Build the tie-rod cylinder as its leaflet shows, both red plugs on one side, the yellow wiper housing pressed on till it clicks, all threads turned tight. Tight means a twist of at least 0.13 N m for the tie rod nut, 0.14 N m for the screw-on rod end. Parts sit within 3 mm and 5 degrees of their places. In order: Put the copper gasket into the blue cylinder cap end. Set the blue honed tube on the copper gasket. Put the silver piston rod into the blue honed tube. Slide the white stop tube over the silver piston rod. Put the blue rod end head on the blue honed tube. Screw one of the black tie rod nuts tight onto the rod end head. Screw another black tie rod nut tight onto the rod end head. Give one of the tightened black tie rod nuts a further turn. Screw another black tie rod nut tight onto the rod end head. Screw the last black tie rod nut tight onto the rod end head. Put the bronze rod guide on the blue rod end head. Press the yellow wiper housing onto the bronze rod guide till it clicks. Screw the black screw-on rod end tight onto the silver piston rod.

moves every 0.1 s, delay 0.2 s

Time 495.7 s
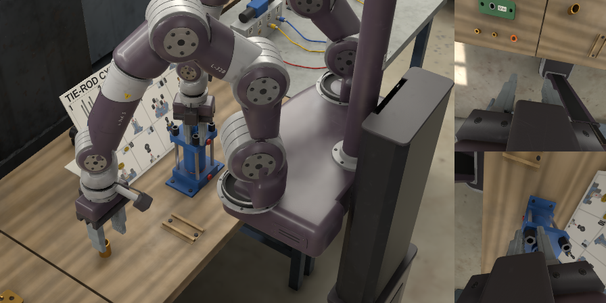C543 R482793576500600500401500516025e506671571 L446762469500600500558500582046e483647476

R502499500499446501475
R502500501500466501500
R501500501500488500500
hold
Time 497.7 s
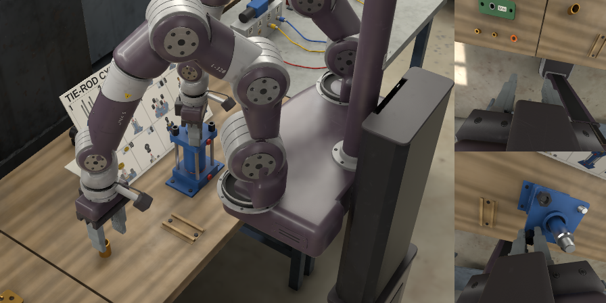C543 R482793576499600500526500596016e507671571 L446762469500600500558500582046e484646476

R502500499500558499500
R501500499499559499500
R501500499499558499500
R501500499500558499500
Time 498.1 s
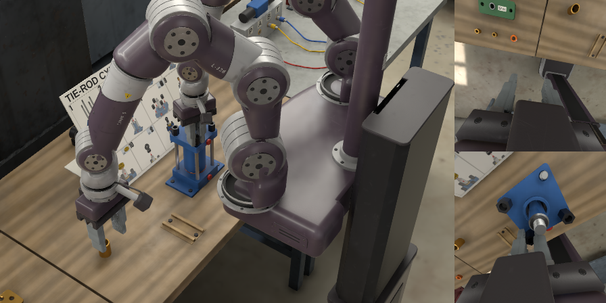C543 R482793576499600501591501542016e507671571 L446762469500600500558500582046e484646476

R501500499500558500500
R501500499500558500500
R501500499500558500500
R500500499500559500500
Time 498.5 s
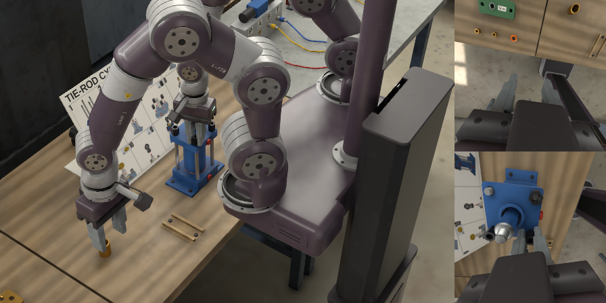C543 R482793576500600500591501457016e507671571 L446762469500600500558500582046e484646476

R500500499500554500500
R500499499500534500500
R500499500500513500500
hold
